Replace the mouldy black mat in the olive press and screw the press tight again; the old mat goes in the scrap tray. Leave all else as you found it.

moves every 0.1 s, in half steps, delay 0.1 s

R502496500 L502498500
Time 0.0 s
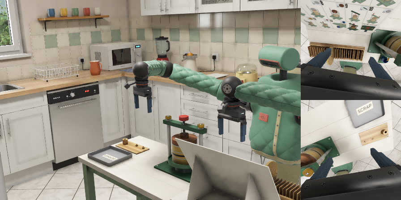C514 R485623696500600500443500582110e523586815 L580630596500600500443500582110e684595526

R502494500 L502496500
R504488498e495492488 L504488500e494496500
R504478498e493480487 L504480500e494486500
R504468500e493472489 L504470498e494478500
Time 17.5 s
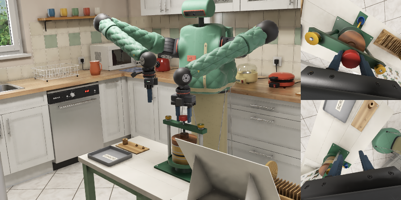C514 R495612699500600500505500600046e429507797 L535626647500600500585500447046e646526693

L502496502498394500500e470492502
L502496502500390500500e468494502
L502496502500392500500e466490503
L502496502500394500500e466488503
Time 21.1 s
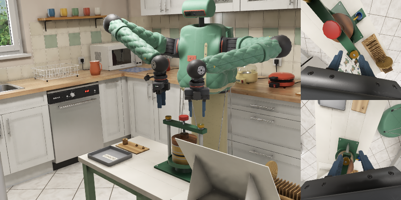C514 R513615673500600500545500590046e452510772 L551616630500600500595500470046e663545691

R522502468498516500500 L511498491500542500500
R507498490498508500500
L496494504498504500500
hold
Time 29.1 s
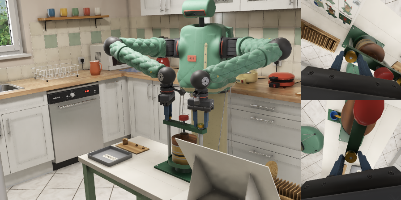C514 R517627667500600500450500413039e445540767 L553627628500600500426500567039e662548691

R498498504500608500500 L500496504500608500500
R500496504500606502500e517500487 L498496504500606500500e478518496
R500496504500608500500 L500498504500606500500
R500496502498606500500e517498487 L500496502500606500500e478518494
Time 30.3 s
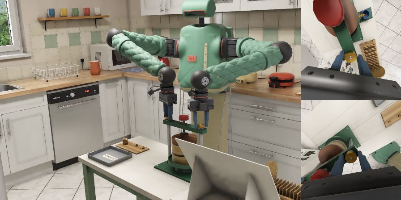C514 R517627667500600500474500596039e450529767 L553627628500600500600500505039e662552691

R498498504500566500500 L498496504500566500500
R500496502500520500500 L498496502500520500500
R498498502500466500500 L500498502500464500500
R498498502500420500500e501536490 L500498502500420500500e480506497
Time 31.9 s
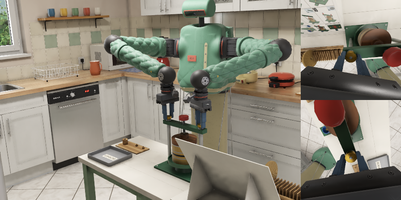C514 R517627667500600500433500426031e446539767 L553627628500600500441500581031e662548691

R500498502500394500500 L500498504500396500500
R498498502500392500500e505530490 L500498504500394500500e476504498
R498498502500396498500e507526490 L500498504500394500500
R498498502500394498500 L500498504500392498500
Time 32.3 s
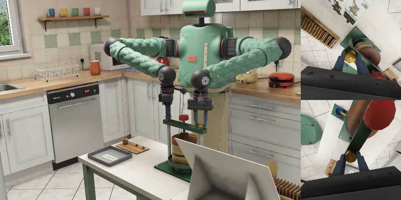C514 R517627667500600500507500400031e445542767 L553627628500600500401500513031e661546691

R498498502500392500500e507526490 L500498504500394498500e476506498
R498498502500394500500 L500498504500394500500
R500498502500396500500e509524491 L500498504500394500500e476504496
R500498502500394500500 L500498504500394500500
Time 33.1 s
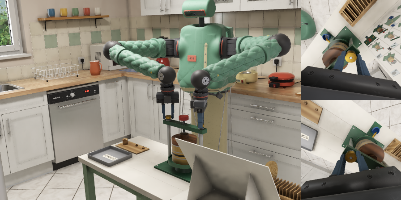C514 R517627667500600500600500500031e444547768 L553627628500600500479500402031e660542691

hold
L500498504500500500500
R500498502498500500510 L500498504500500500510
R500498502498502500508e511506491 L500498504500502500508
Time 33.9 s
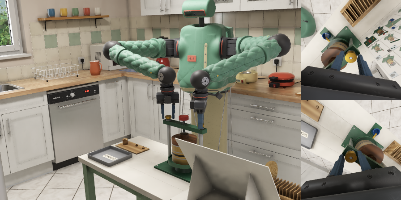C514 R517627667500600500598500481039e444546768 L553627628500600500460500408039e660543691

R500496504500606500500 L500498504500606500500
R498494502500606500500e515500489 L498494502500606500500e478522494
R498498502500606500500 L500496502500606500500
R500496502498606500500e515502489 L500496502500606500500e482522495
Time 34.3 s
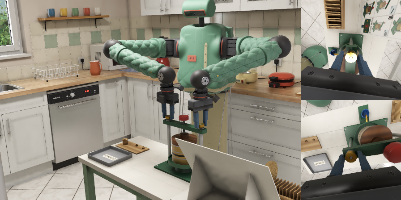C514 R517627667500600500554500416039e444544768 L553627628500600500406500465039e661545691

R500498504500608500500 L500498504500608500500
R500496504500608500500e515500487 L498496504500606500500e478520496
R500498504500606500500 L500498504500606500500
R500496502500606500500e517498487 L500496502500608500500e478522494
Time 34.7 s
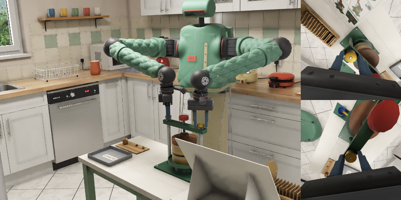C514 R517627667500600500485500401039e445542768 L553627628500600500406500535039e661547691

R500496502500606500500 L500496502500606500500
R500496504500606500500e517500487 L498494502500604500500e478516494
R498498504500608500500 L500498504500608500500
R498496504500608500500e517500487 L500496504500608500500e480518495
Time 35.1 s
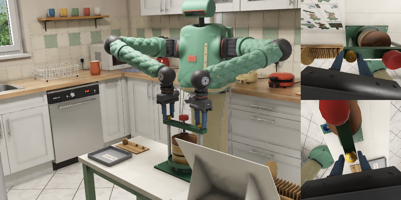C514 R517627667500600500418500443039e446539767 L553627628500600500461500592039e662548691

R500496504500606500500 L500498504500606500500
R500496502500604500500e517498485 L498496502500606500500e474516498
R498498502500606500500 L500498502500606500500
R498496504500606500500e517496487 L498494504500606500500e480516499
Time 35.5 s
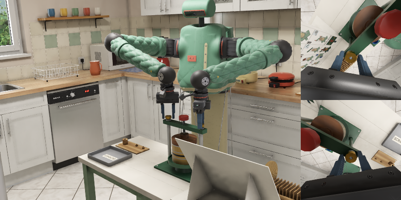C514 R517627667500600500402500521039e447535767 L553627628500600501541499591039e662550691

R500496504500604500500 L500496504500604500500
R500496502500604500500e519496485 L500494504498604500500e478516498
R500498504500608500500 L500498502500608500500
R500496504498606502500e521494486 L498496502500606500500e478516496
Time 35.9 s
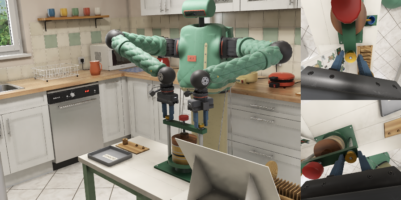C514 R517627667500600501447500585039e449531767 L553627628500600500594500534039e662551691

R498498504500606502500 L498498504500606500500
R500496502500586500480e519500485 L500496504500586500480e478514498
R498496502498540500500 L500498504500540500500
R500496504498488500500 L500494504500486500500
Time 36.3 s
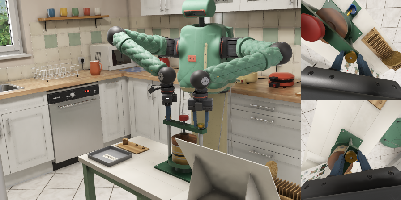C514 R517627667499600500513500599036e451525766 L553627628500600500594500466038e662552691

R500498506500436500500e501534490 L500496504500436500500
R498498502500404500500 L498496504500404500500e476508496
R498498502500394498500 L500496504500396500500
R498498502502390500500e499544490 L500496504500392500500e476504498
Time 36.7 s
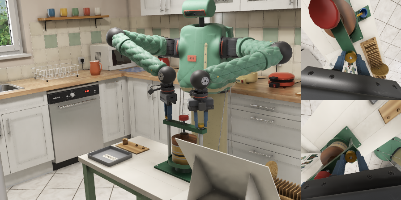C514 R517627667500600500463500593031e450528767 L553627628500600500598500518031e662552691

R498498502500390500500e503540488 L500496504500392500500
R500498502500394500500 L500496504498394500500
R500498502500392500500e503536490 L500496504500394500500e476508496
R498498502500392500500 L500496504500394500500
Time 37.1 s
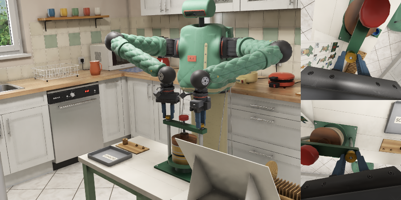C514 R517627667500600500407500536031e448533767 L553627628500600500554500584031e662550691

R498498502500394500500e505534490 L500496504500394500500e476506494
R498498502500392500500 L500496504500392498500
R498498502500390500500e505532490 L500496504500392498500e474504496
R498498502500392500500 L500496504500394500500
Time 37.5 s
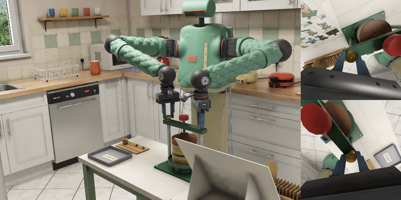C514 R517627667500600500415500447031e446538767 L553627628500600500466500594031e662549691

R500498502500394500500e507530490 L500496504500394500500e478504496
R500498502500394500500 L500496504500394500500
R498498502500392500500e507530490 L500496504500394500500e476502496
R498498502500392500500 L500496504500392500500
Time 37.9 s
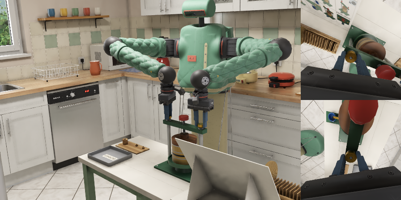C514 R517627667500600500479500402031e445541768 L553627628500600500409500541031e661547691

R498498502500394500500e509528489 L500496504500394500500e476502496
R498498502500394500500 L500496504500394500500
R498498502500392500500e511524487 L500496504500394500500
R498498502500394500500 L500496504500394500500
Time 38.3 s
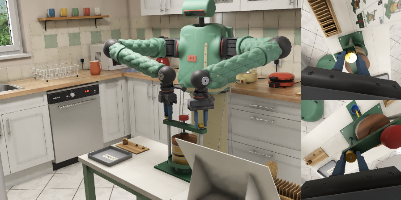C514 R517627667500600500557500418031e444544768 L553627628500600500408500462031e661545691

R498498502500394500500e511524489 L500496504500392498500e472502496
R498498502500394500500 L500496504500394500500
R498498502500392500500e511524489 L500496504500394500500e474500496
R500498502500406500500 L500496504500408500500
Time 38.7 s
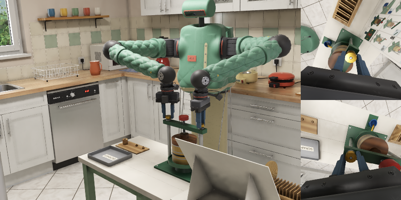C514 R517627667500600500597500475031e444546768 L553627628500600500456500410031e661543691

R498498502500448500500 L500496504500450500500
L500496504500484498500
hold
L498496504500500500500
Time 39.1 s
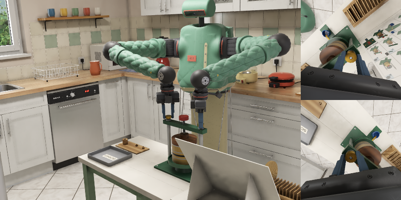C514 R517627667500600500600500508031e443547768 L553627628500600500487500401031e660542691

R500496504
hold
R500496504500500500500
hold
R500496504500500500510 L500496504500500500510
R500498504500502500508 L500496504500502500508
R500498502500512500500 L500496504500510500500
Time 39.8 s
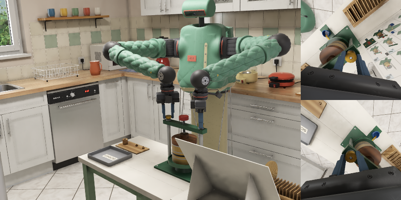C514 R517627667500600500600500508033e443547768 L553627628500600500487500401040e660542691

R498498502500548500500 L500496504500548500500
R498496502500586500500e513504489 L500496502500586500500e478524494
R498496504500604500500 L500498502500604500500
R500496504500608502500e515502489 L498496502500608500500e478522494
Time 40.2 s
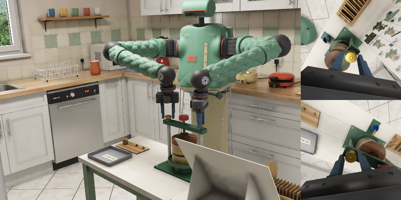C514 R517627667500600500596500473039e443547768 L553627628500600500454500411039e661543691

R500498504500606502500 L500496504500606500500
R500496502498604500500e515502487 L500494504500604500500e478522494
R498496502498608500500 L500498502500608500500
R500494502500608500500e515500487 L498496502500608500500e476518496
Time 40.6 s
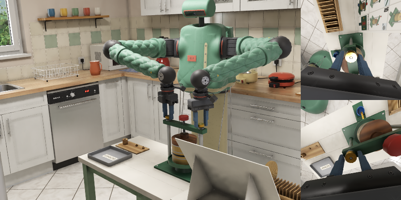C514 R517627667500600500537500407039e444544768 L553627628500600500401500483039e661546691

R500498504500604500500 L500498504500604500500
R500496504500604500500e515502487 L500494504500604500500e480518497
R500498504500606500500 L500498504500606500500
R500496502500608500500e517498487 L498494502500608500500e480518497
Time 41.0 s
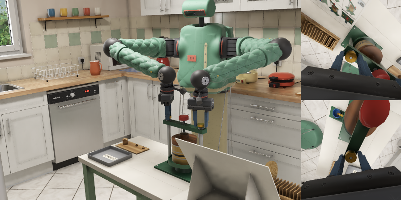C514 R517627667500600500459500409039e445541768 L553627628500600500420500560039e662548691

R500498502500608500500 L500496502500608500500
R500494502500608500500e515498487 L500496504500608500500e478520498
R498498504500604500500 L500498504500604500500
R498496504498604500500e515498489 L498496502498604500500e480518495
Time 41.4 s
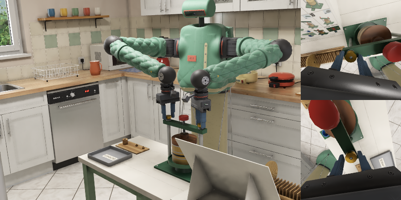C514 R517627667500600500405500468039e446538767 L553627628500600501488499599039e662550691

R498498504500606500500 L500498502498606500500
R500496504500606500500e517498487 L500494504500606500500e478516496
R500498504500606500500 L500496504500606500500
R500494502500604500500e517498487 L498496504500604500500e476516496
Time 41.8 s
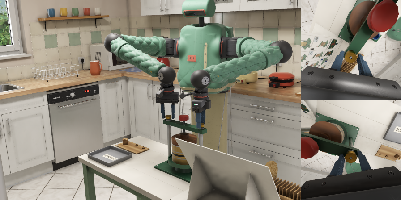C514 R517627667500600500412500547039e447534767 L553627628500600500565500576039e663551691

R500496502500606500500 L498498504500606500500
R498496502498604500500e519494487 L498496502500604500500e480516495
R498498504500606500500 L500498502500606500500
R500494504500604500480e521494486 L500496504500604500480e478514496
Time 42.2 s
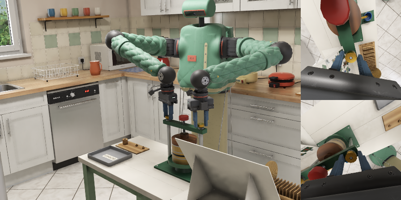C514 R517627667500600500473500596039e449529767 L553627628500600500600500507039e662552691

R500498504500570500500 L500496504500570500500
R500496502500520500500 L500494502498520500500
R498498502500466500500 L500494502498466500500
R498496502498418500500e501536490 L500494502500418500500e480508495
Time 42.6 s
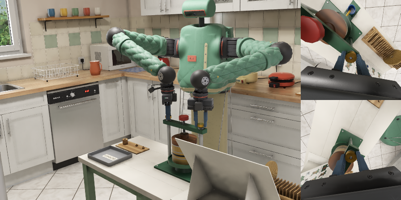C514 R517627667500600501513499599031e450527766 L553627628500600500594500467030e662552691

R498496502500396500500 L500494502500398500500
R498496502500392500500e501538490 L500494502498394500500e476504496
R498496502500392500500 L500494502500392500500
R498496502500392500500e503536490 L500494502500392500500e476502494
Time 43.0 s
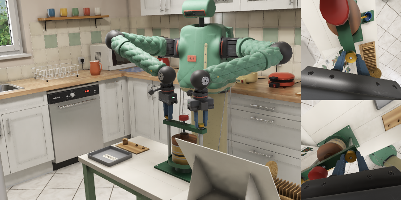C514 R517627667500600500438499578030e448533767 L553627628500600500589500545030e663552691

R498496502500392500500 L500494502498394498500
R498496502500392500500e503534490 L500494504500396498500e474504498
R498496502500392498500 L500494504500394500500
R500496502500390500500e505532490 L500494504500392500500e476504496
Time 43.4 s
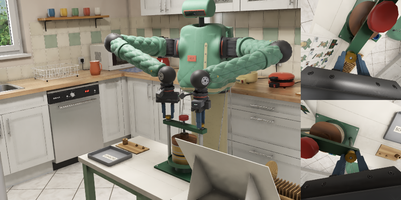C514 R517627667500600500400500509030e446537767 L553627628500600500529500596030e662550691

R500498502500392500500 L500494504500392498500
R500498502500392498500e507530490 L500494504500392498500e476504496
R500498502500392500500 L500494504500396500500
R500496502500390500500e507530490 L500494504500394500500e476502496
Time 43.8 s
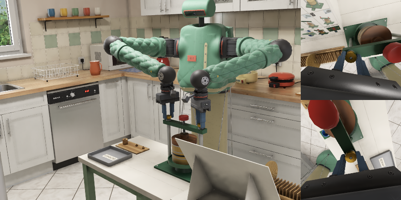C514 R517627667500600500418500442030e445539767 L553627628500600500459500591030e662549691

R500496502500394498500 L500494504500394500500
R500496502500392498500e507528490 L500494504500394500500e474504496
R500496502500392498500 L500494504500394500500
R500496502500392500500e509526489 L500494504500394500500e472502496
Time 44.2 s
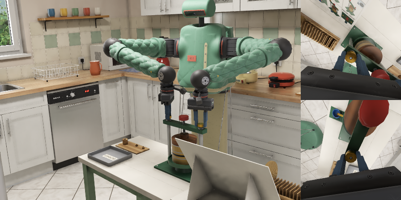C514 R517627667500600500487500401030e444542768 L553627628500600500406500533030e662547691

R500496502500392500500 L500494504500394500500
R500496502500392500500e509524489 L500494504500392498500e474502498
R500496502500394500500 L500494504500394498500
R500496504500394500500e509522489 L500492504500394500500e472504496
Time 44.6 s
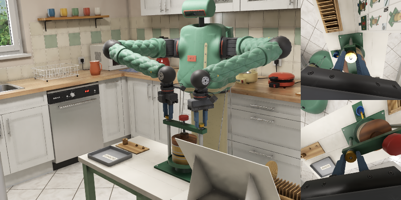C514 R517627667500600500571500429030e444546768 L553627628500600500416500445030e661544691

R500494504500394498500 L500492504500394500500e474502496
R498492504500392500500 L498492504500394500500e472502496
R498494504500422500500 L498494504500422500500e474506496
R500496502500466500500 L500496504498466500500
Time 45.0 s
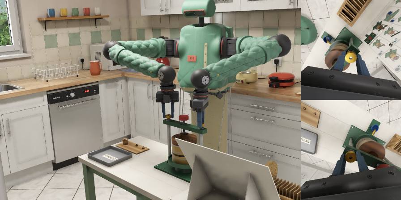C514 R517626667500600500600500493030e443547768 L553626628500600501472500404030e661542691

hold
R500498504 L500496502500500498500
hold
L498496504500500500500
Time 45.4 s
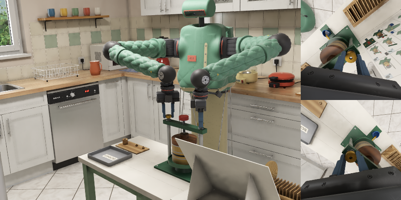C514 R517626667500600500600500508030e443547768 L553626628500600500487500401030e660542691

hold
hold
R498494504
hold
hold
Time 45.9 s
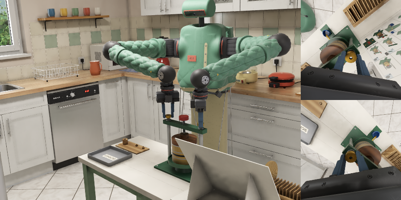C514 R517626667500600500600500508030e443547768 L553626628500600500487500401030e660542691

hold
R498498504
R498500504500500500515 L500498504500500500515
hold
L500498502
hold
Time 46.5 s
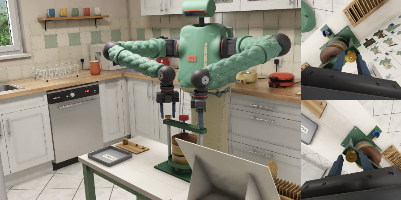C514 R517626667500600500600500508045e443547768 L553626628500600500487500401045e660542691

R500492504 L500492504
R500468504 L500470504
R502444500500504500504 L504446506500506500503
R513438489500522500500e528482480 L528446522500534500500e516488503
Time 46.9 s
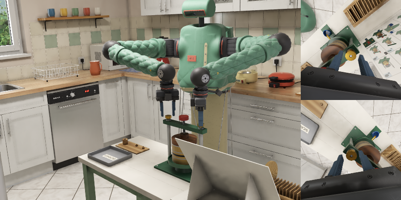C514 R517622667500600500600500508045e443546769 L553623628500600500487500401048e661541691

R528448474500540500508e545484465 L555460538500564500505e545492509
R541470459500556500500e560498452 L577480548500586500500e565510513
R548490449500568500506e570510447 L584500554500600500504e575518516
R550500446500574500500e576516445 L576514558500604500500e567522515
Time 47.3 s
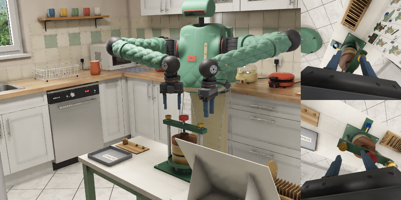C514 R524614660500600500596500474062e449541764 L566616637500600500439500421057e674538695

R546502449498572500504e576516447 L560522561500604500500e555526514
R535500458498562500500e567516457 L535538569502604498500e537530509
R524496472498544500500 L509550573502602498500e514534501
R513496487500524500500 L480568579500604498500e489538491
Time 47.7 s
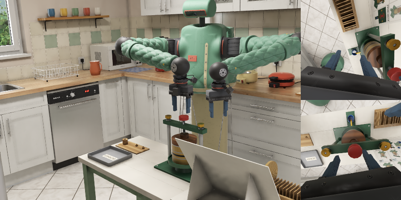C514 R534615648500600500570500428066e464541755 L577625652500600500400500499057e691543699

R502498500 L458582575500596500503e461546481
L451580571502586500500e449544478
R500498502498500500500 L455572563502574500500e449542480
R502496502 L466554548500558500500e461534485
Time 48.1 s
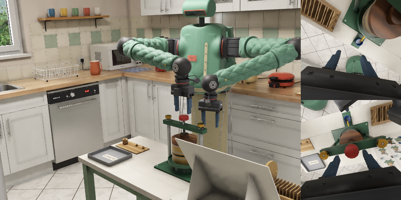C514 R534615648500600501568500426066e465541754 L568641665500600500417500556060e687548697

L480532531500536500500
L491512517500518500500
L495500508
hold
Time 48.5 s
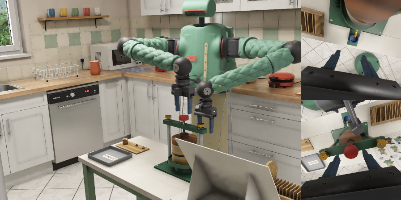C514 R535615648500600500568500426066e465541754 L565648671500600500433500574060e682552695

hold
hold
L500496502
hold
L500494502
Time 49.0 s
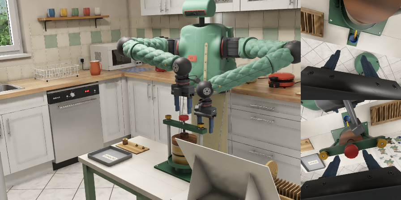C514 R535615648500600500568500426066e465541754 L564648671500600500433500574060e682552695

hold
hold
hold
R500522502500500500497
R500548502500502500496
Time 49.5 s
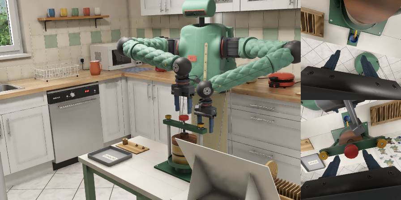C514 R535615648500600500568500426066e466542754 L564648671500600500433500574060e682552695

R500554502
R500542502
R500522504e519524487 L498496504
hold
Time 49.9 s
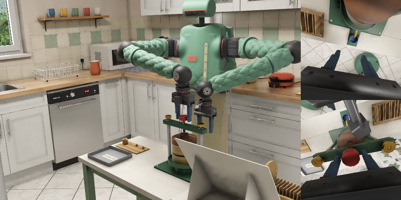C514 R535626647500600500567500426062e466547753 L564648671500600500432500574060e682552695

hold
R500496504500500500468
hold
hold
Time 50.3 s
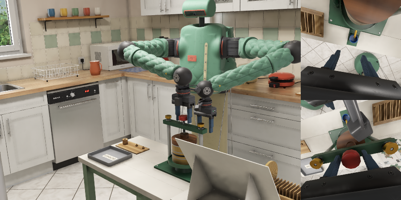C514 R535626647500600500567500426062e466547753 L564648671500600500433500574060e682552695

hold
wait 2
R500486504
R500476506
R500464506
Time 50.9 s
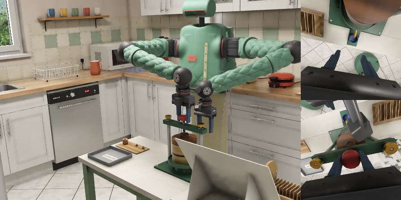C514 R535626648500600500567500426047e466547753 L564648671500600500433500574060e682552695

R500454504
R500446504
R500432504e519484491
R500426504e519482491
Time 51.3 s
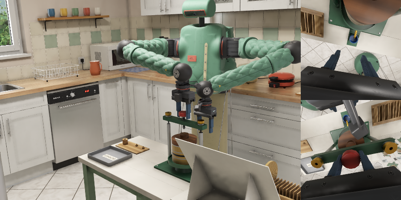C514 R535620648500600501567501426047e465544753 L564648671500600500433500574060e682552695

R498420506e514480495
R482422521e498476504
R465424542e472474520
R439452572e439484542
